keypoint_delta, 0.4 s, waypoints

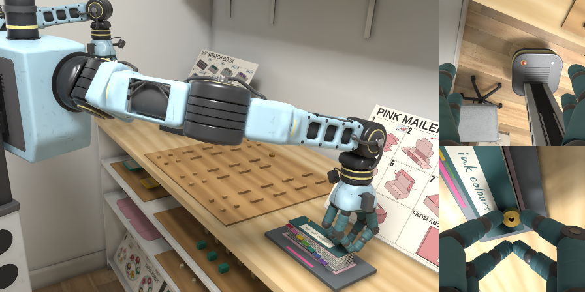R 277 472 702, 2 100 -8, 96 0 27, 15, tips 18 -16 131, 19 16 131, -19 7 128, -19 -6 128. L -363 301 1320, 0 100 0, 79 0 -62, 112, tips 19 66 131, 19 -66 131, -19 -66 131, -19 66 131. Base. Camera 538, 1 36 93, 100 -4 0

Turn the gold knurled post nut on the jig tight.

R500479502487500495513500502t501493500i500507499m500511502r500488502 L500500500500500499500500499 B500500500
